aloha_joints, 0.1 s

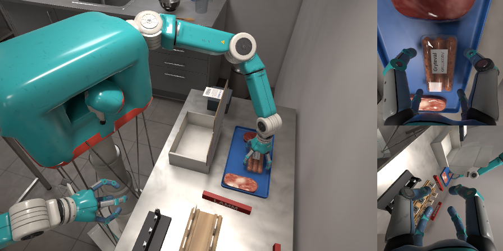R joints 9 53 -29 139 73 -55 22, 288 -120 270, 15 81 -57, 78 26 57, 50, tips 0 -32 123, 31 0 123, 0 31 123, -31 0 123. L joints 65 55 -111 67 105 -41 -90, 464 436 40, -1 0 -100, 34 94 0, 114, tips 0 63 123, 63 0 123, 0 -63 123, -63 0 123. Torso joints 661. Base. Camera 652 -234 915, -45 52 -73, 76 65 0
[1.138, 0.963, -1.942, 1.175, 1.840, -0.720, -1.565, 0.90, 0.000, 0.063, 0.123, 0.063, 0.000, 0.123, 0.000, -0.063, 0.123, -0.063, 0.000, 0.123, 0.161, 0.930, -0.511, 2.432, 1.281, -0.954, 0.381, 0.39, 0.000, -0.032, 0.123, 0.031, 0.000, 0.123, 0.000, 0.031, 0.123, -0.031, 0.000, 0.123, 0.661, 0.000, 0.000, 0.000]

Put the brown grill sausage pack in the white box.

[1.126, 0.953, -1.938, 1.160, 1.839, -0.715, -1.570, 0.90, 0.000, 0.063, 0.123, 0.063, 0.000, 0.123, 0.000, -0.063, 0.123, -0.063, 0.000, 0.123, 0.161, 0.930, -0.511, 2.433, 1.280, -0.954, 0.382, 0.40, 0.000, -0.032, 0.123, 0.031, 0.000, 0.123, 0.000, 0.031, 0.123, -0.031, 0.000, 0.123, 0.661, 0.000, 0.000, 0.000]
